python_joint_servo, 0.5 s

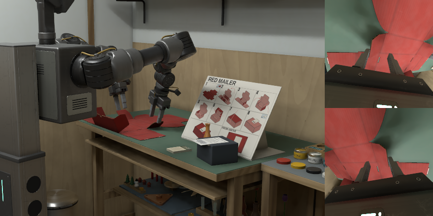R joints 103 16 -118 87 -46 15 -1, 598 -69 60, 8 33 -94, -22 -92 -34, 52. L joints 100 17 -124 51 -60 44 -61, 665 215 64, -8 -33 -94, -21 -92 34, 52. Torso joints 711. Base. Camera -1100 -1497 530, 76 62 -19, 63 -77 0
right.servo_j([1.806, 0.281, -2.062, 1.513, -0.803, 0.268, -0.016])
right.gripper.move(0.052)
left.servo_j([1.741, 0.293, -2.162, 0.893, -1.049, 0.775, -1.061])
left.gripper.move(0.052)
torso.move(0.711)
base.move(0.000, 0.000, 0.000)

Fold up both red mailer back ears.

right.servo_j([1.731, 0.311, -1.952, 1.497, -0.648, 0.228, -0.023])
right.gripper.move(0.050)
left.servo_j([1.693, 0.323, -2.011, 0.905, -1.006, 0.880, -1.015])
left.gripper.move(0.051)
torso.move(0.709)
